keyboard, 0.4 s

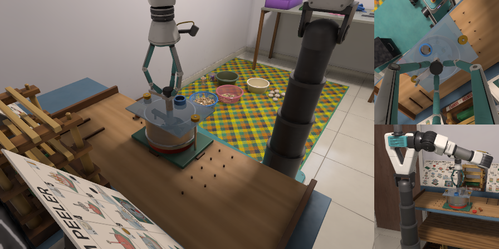R -63 346 638, 0 100 0, -35 0 -94, 36, tips 0 -24 198, 22 12 199, -21 12 198. Base. Camera 567, -1 60 80, 100 2 0

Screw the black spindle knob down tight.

> q48 x1
